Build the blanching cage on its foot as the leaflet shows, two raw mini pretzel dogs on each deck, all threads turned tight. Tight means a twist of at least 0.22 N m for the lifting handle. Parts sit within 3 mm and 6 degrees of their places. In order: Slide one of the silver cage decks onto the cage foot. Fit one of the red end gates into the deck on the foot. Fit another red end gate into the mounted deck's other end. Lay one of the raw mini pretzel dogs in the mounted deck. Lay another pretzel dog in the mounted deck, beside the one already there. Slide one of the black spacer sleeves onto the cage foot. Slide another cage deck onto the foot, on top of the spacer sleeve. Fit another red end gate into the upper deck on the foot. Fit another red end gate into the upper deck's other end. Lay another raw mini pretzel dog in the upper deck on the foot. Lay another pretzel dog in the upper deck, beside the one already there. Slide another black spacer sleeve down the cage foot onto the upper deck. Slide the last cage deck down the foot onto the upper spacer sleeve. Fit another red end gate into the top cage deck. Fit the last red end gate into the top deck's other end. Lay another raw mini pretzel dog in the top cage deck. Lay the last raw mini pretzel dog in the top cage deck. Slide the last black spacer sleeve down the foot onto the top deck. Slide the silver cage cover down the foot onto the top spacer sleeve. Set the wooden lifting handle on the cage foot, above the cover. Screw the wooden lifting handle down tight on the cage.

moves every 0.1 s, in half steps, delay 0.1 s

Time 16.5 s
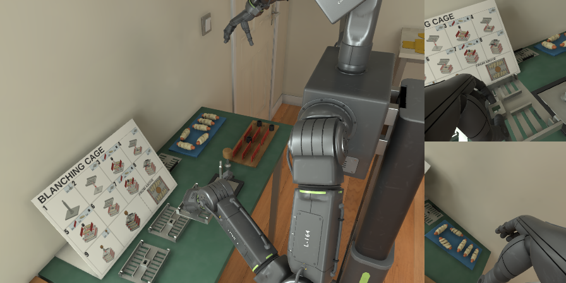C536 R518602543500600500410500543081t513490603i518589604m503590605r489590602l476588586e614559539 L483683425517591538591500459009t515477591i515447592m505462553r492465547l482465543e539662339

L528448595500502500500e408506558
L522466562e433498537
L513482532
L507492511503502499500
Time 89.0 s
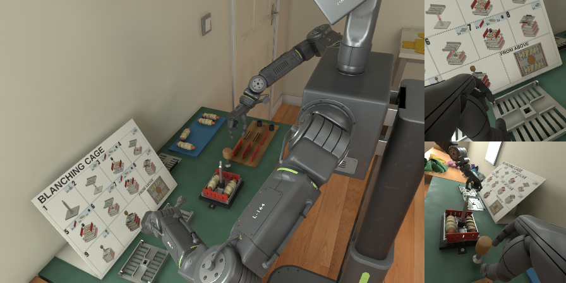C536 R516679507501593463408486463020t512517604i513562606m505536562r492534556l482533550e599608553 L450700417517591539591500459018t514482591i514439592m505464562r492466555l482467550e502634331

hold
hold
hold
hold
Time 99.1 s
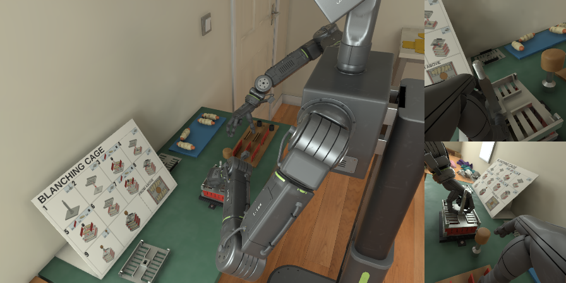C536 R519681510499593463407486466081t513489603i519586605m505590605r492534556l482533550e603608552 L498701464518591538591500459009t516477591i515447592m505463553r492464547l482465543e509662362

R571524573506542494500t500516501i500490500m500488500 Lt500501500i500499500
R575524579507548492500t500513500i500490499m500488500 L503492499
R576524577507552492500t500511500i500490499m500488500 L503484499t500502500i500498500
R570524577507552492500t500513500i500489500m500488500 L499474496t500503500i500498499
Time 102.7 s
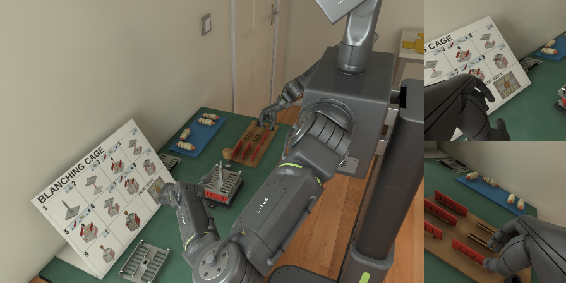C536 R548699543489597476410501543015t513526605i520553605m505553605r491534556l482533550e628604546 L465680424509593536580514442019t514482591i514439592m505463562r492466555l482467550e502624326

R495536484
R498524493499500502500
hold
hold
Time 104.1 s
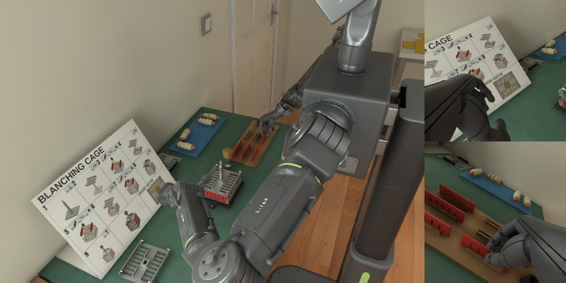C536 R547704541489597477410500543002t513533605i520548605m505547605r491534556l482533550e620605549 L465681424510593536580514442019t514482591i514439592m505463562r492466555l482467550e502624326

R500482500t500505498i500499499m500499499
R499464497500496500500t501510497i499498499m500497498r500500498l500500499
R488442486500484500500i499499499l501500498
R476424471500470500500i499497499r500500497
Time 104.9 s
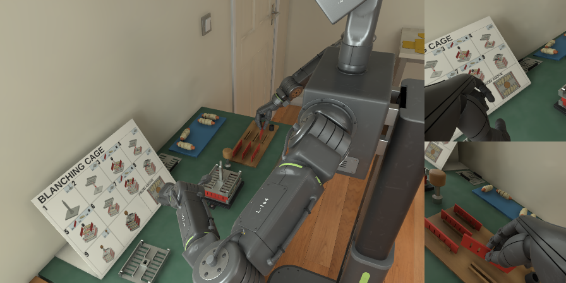C536 R542691535494597476403500525000t513535605i520547606m505547605r492534552l482533547e626604546 L465680424509593536580514442019t514482591i514439592m505463562r492466555l482467550e502624326

R426438371500414500500e404504530
R425448368498412499500e381508531
R423456368498410499500
R421464367498410499500t500507498r500501499l500501499
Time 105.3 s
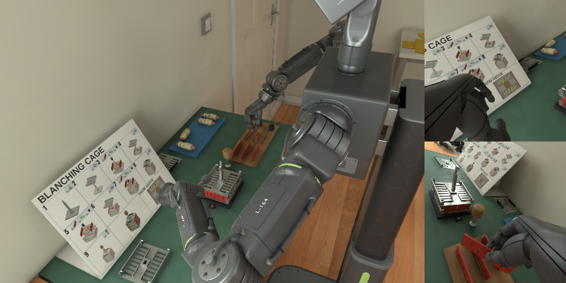C536 R530681516505597476402500481000t513535605i520547606m505546605r492534551l482534546e614604551 L465681424510593536580514442019t514482591i514439592m505463562r492466555l482467550e502624326

R417478368498412499500
R411492366498414499500
R411512372497418501500
R414536382499424502500e317542449
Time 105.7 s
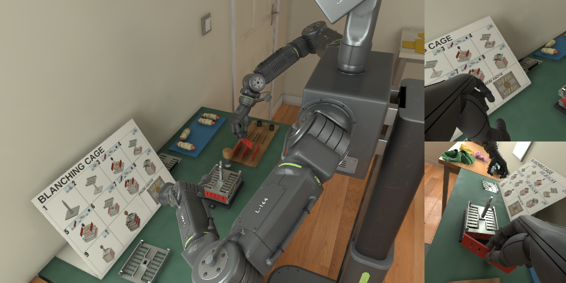C536 R518676496517597481422501438000t513535605i520547606m505546605r492535550l482535545e588606553 L465681424509593536580514442019t514482591i514439592m505463562r492466555l482467550e502624326

R428554403499436502500
R444562427499450502500
R465552453499466502500
R483534475
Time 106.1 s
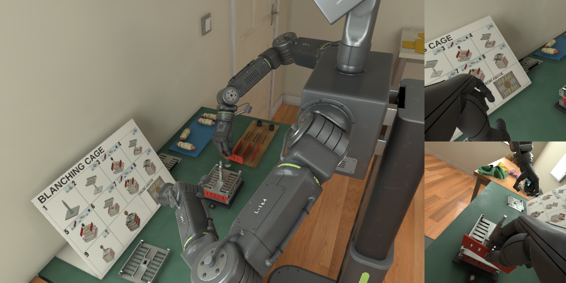C536 R505683480523596488450501413000t513535605i520547606m505546605r492535550l482535545e562613545 L464681424510593536580514442019t514482591i514439592m505463562r492466555l482467550e502624326

hold
hold
hold
hold
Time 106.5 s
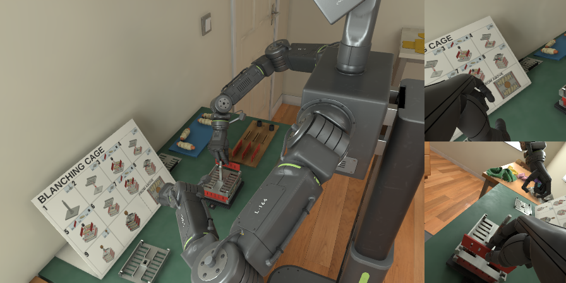C536 R503687477524597489458500409000t513535605i520547606m505546605r492535550l482535545e557617541 L465681424510593536580514442019t514482591i514439592m505463562r492466555l482467550e502624326

hold
hold
R501500503
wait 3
Ri499496498m500497499l501500501
hold
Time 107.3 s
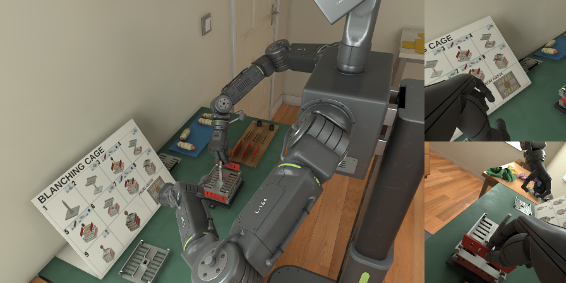C536 R502688477523597489458500409000t513535605i520547606m505546605r492535550l482535545e557617541 L464681424510593536580514442019t514482591i514439592m505463562r492466555l482467550e502624326

hold
Ri499497499
hold
hold
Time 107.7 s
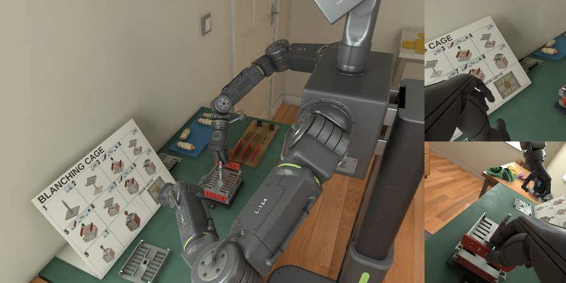C536 R502688477523597489458500409000t512535605i520547605m505547606r492535550l482535546e557617541 L464681424510593536580514442019t514482591i514439592m505463562r492466555l482467550e502624326

hold
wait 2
R505502504497498501500
R507506504497496503500
R509508505
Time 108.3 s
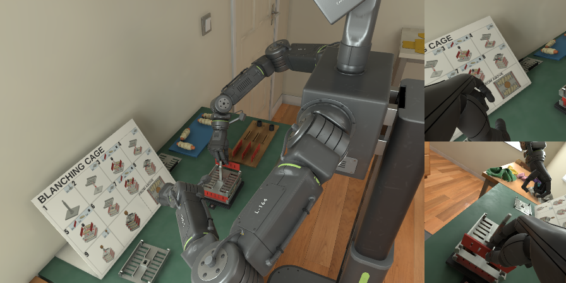C536 R503688478523597489458500409000t512535605i520547605m505547606r492535550l482535546e557617541 L464681424510593536580514442019t514482591i514439592m505463562r492466555l482467550e502624326

R505510504
R504510501
R502512501
R503512499
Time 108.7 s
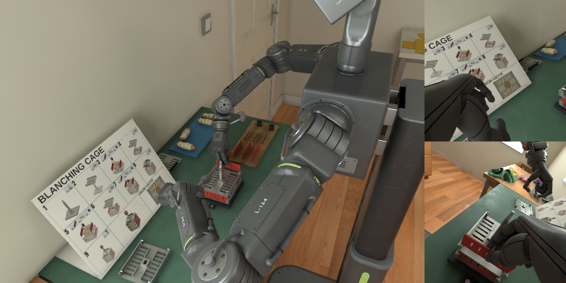C536 R503690478522597488459498409000t512535605i520547605m505547606r492535550l482535546e558618542 L465681424510593536580514442019t514482591i514439592m505463562r492466555l482467550e502624326

R503514499
R502514501
R502514501500498500500
R502510501
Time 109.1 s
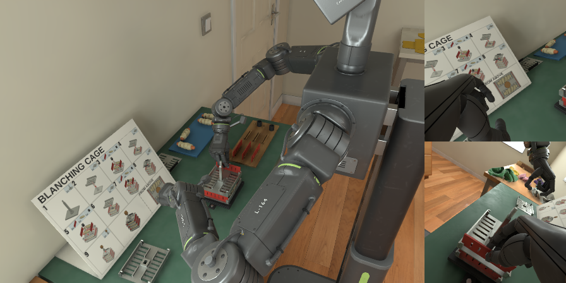C536 R503692478522597488459498409000t512535605i520547605m505547606r492535550l482535546e558620541 L464681424510593536580514442019t514482591i514439592m505463562r492466555l482467550e502624326

R502508501500496500500
hold
hold
hold
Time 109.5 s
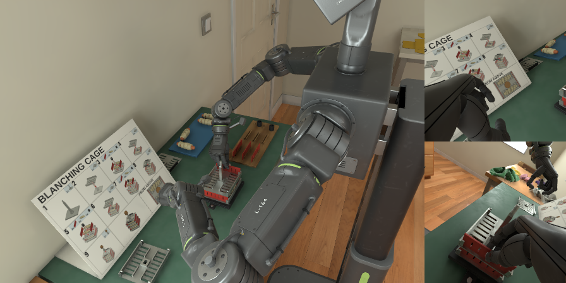C536 R503693478523597489461498408000t512535605i520547605m505547606r492535550l482535546e558621540 L464681424510593536580514442019t514482591i514439592m505463562r492466555l482467550e502624326

hold
R502498501t500504499i500498499m500498499
R502496501t500499500i500499500m500499500
Ri500501500m500501500
R502492501t500499500i500502500m500502500
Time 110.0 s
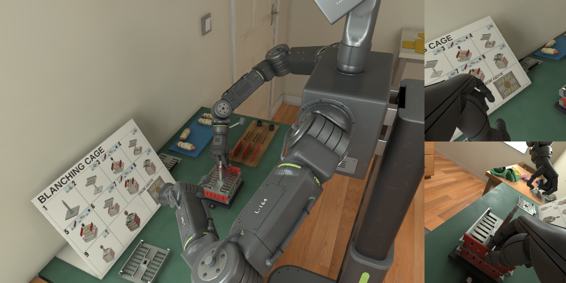C536 R503693478523597489461498408001t512534605i520547605m505547606r492535550l482535546e557621540 L464681424510593536580514442019t514482591i514439592m505463562r492466555l482467550e502624326

R502482501t500498500i500503500m500503500
R503466503500504500500t500497500i500503500m500503500
R513450519500522500500t500491499i500507500m500506500r500500502l500500501e531462527
R524438542500544500500t500493499i500504500m500504499r500500503l500499502e562448543
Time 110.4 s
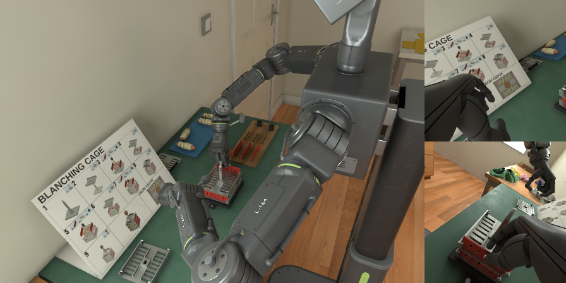C536 R503690478523597489460499408007t512531605i520551605m505550606r492535550l482535546e558620541 L464681424510593536580514442019t514482591i514439592m505463562r492466555l482467550e502624326

R542444566500566500500i500501500e598442555 L504498501
R554456585500582500500t500499500l500499502e625444555
R562476596498590499500r500500502l500499502e636452546
R562490596498594499500l500499502e638462534
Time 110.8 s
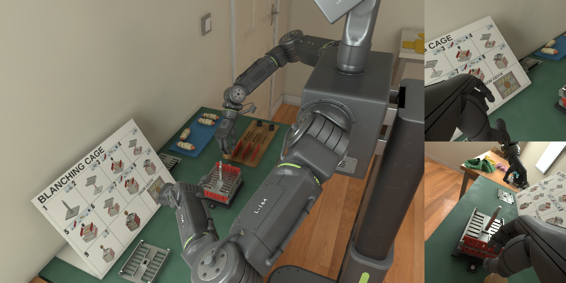C536 R508682489517597483431499428016t512525605i520553605m505554605r492534553l482533548e571611549 L465681424510593536580514442019t514482591i514439592m505463562r492466555l482467550e502624326

R560502593498594499500l500500501
R557510590498594499500r500500501
R555518589498594499500r500499501
R555528591498594499500
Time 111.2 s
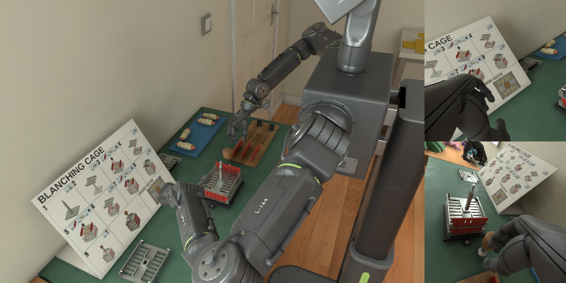C536 R517683503507597476404499471015t512526605i520553605m505554605r492534555l482533550e592607553 L465680424510593536580514442019t514482591i514439592m505463562r492466555l482467550e502624326

R554536593500594500500
R551542594500590500500
R545544588500580500500
R539542576500566500500
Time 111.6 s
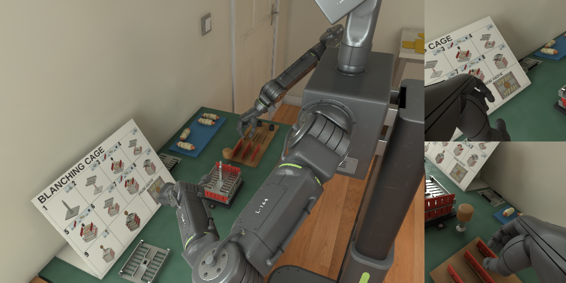C536 R525688518495597474402500520015t512526605i520553605m505554605r492533555l482533550e609609551 L465680424510593536580514442019t514482591i514439592m505463562r492466555l482467550e502624326

R525532552500544500500
hold
hold
hold
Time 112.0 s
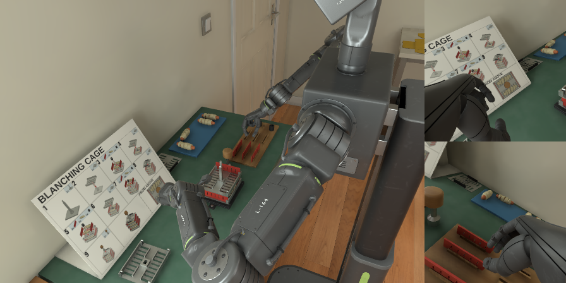C536 R529693526489596476409500542015t512526605i520553605m505554605r492533555l482533550e614610550 L465680424510593536580514442019t514482591i514439592m505463562r492466555l482467550e502624326

hold
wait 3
R501498496
hold
hold
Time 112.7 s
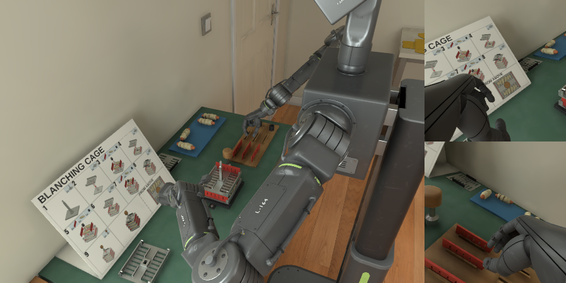C536 R529693526489596476410500543015t512526605i520553605m505554605r492533555l482533550e614610550 L465680424510593536580514442019t514482591i514439592m505463562r492466555l482467550e502624326

hold
hold
R491520476
R480538458503502499500
R476550450
